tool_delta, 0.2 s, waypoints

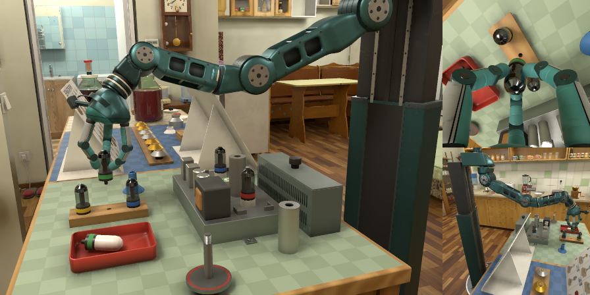R -261 243 819, -15 99 -5, 71 14 69, 22, tips 0 -19 152, 16 10 152, -17 10 152. Base. Camera 1215, 0 25 97, 100 2 0

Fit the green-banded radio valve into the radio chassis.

R502497479500500500485t500519491i476487486m521488487 B500500500
